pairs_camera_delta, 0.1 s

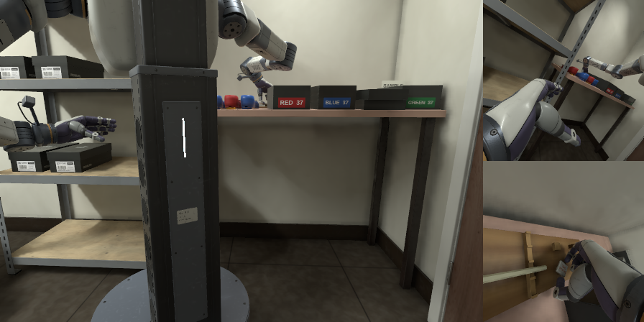R 138 -296 1463, 16 99 3, 75 -14 65, 21, tips 17 21 107, 17 71 108, 7 44 69, -10 41 61, -22 40 55. L -425 -96 867, 95 19 23, 10 53 -84, 96, tips 15 12 123, 21 -106 124, 4 -106 125, -13 -107 122, -28 -104 102. Base. Camera 854, 0 -98 -21

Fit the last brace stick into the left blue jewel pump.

R: position x=+0 y=+0 z=+0 grip=-1 thumb thumb_x=+0 thumb_y=+1 thumb_z=-1 index index_x=+0 index_y=+1 index_z=+0 middle middle_x=+0 middle_y=+0 middle_z=+4 ring ring_x=+0 ring_y=+0 ring_z=+2 little little_x=+0 little_y=-1 little_z=+2 | L: position x=+0 y=+0 z=+0 | base forward=+0 left=+0 turn_left=+0.0
